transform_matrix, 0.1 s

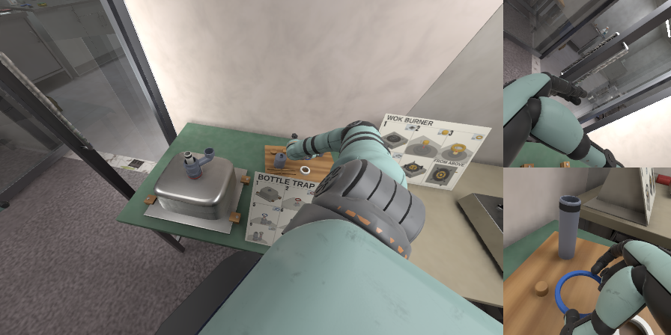R 272 -721 63, 35 -46 -82, -79 -61 0, 34, tips 14 7 93, 12 71 92, 5 37 55. L 480 148 432, 43 -90 10, -88 -39 27, 81, tips 13 10 103, 18 -89 104, 3 -89 105. Base. Head -46 49. Camera 72 -58 708, 42 -47 -78, -72 -70 4
right matrix: 0.497 -0.795 0.348 0.272 -0.650 -0.607 -0.458 -0.721 0.575 0.001 -0.818 0.063; gripper: 0.034; thumb: 0.014 0.007 0.093; index: 0.012 0.071 0.092; middle: 0.005 0.037 0.055
left matrix: 0.205 -0.880 0.428 0.480 0.200 -0.390 -0.899 0.148 0.958 0.270 0.096 0.432; gripper: 0.081; thumb: 0.013 0.010 0.103; index: 0.018 -0.089 0.104; middle: 0.003 -0.089 0.105
base: 0.000 0.000 0.000
head: -0.802 0.853

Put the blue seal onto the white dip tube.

right matrix: 0.500 -0.792 0.350 0.273 -0.648 -0.610 -0.455 -0.721 0.574 0.001 -0.819 0.067; gripper: 0.019; thumb: 0.014 0.021 0.091; index: 0.014 0.057 0.089; middle: 0.005 0.038 0.054
left matrix: 0.204 -0.881 0.428 0.480 0.201 -0.390 -0.899 0.148 0.958 0.270 0.098 0.432
head: -0.801 0.852
